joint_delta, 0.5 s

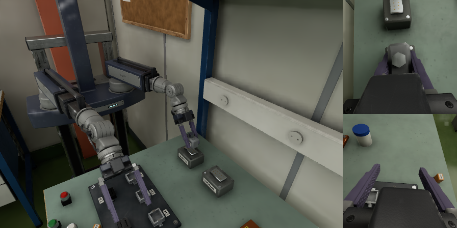R joints -10 55 80 -14 -35 17, 775 -81 162, 83 0 -56, 0 -100 0, 80. L joints 14 2 10 10 -56 -17, 589 270 102, 58 0 -81, 0 -100 0, 37. Torso joints 656. Camera 1113 -172 653, -72 46 -51, 54 84 -1

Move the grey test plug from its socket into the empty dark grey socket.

L477541540484503528490
